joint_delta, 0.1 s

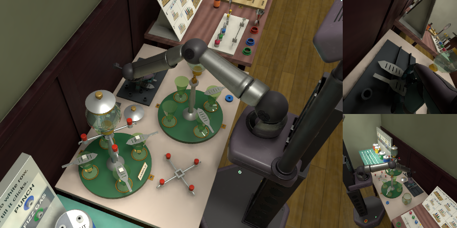R joints 13 81 24 50 111 -68 -58, 689 -142 24, 0 1 -100, -3 -100 -1, 25, tips 17 19 106, 16 75 108, 6 44 74, -10 40 66, -22 40 59. Torso joints 711. Base. Camera 70 818 1335, 25 -53 -81, -89 -45 2

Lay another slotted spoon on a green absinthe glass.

R492503502498500496507501t499500500i500499500m500500500r500500500l500500499 B500500500
